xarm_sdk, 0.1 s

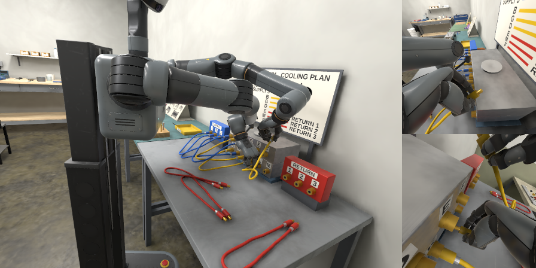R 535 113 875, 16 17 -97, 38 -92 -10, 10, tips 15 33 124, 25 59 125, 6 59 125, -14 43 56. L 594 79 1031, 42 26 -87, 65 -75 9, 9, tips 16 -36 122, 25 -62 124, 6 -61 124, -14 -43 56. Base. Camera 226 -708 1279, 7 95 -30, 100 -5 8
right.set_servo_cartesian([534.6, 113.0, 875.1, -174.3, -11.9, 21.4])
right.set_gripper_position(85)
right.move_thumb(14.9, 33.0, 123.6)
right.move_index(24.6, 59.1, 124.5)
right.move_middle(5.6, 59.2, 125.0)
right.move_ring(-13.6, 43.3, 56.1)
left.set_servo_cartesian([594.4, 78.5, 1030.7, 173.8, -29.3, 44.1])
left.set_gripper_position(80)
left.move_thumb(16.1, -35.6, 122.2)
left.move_index(24.8, -61.7, 124.3)
left.move_middle(5.6, -60.7, 123.7)
left.move_ring(-13.6, -42.9, 56.3)
base.move(0.0, 0.0, 0.0)

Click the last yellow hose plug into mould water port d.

right.set_servo_cartesian([538.9, 115.0, 874.9, -174.2, -12.1, 21.3])
right.set_gripper_position(0)
right.move_thumb(20.0, 60.0, 113.6)
right.move_index(23.6, 46.3, 119.7)
right.move_middle(5.6, 44.3, 119.0)
right.move_ring(-13.4, 42.7, 56.4)
left.set_servo_cartesian([594.3, 78.7, 1030.9, 173.8, -29.3, 44.0])
left.set_gripper_position(0)
left.move_thumb(21.1, -64.9, 108.1)
left.move_index(23.9, -45.7, 118.1)
left.move_middle(5.6, -46.0, 116.4)
left.move_ring(-13.5, -42.9, 56.2)
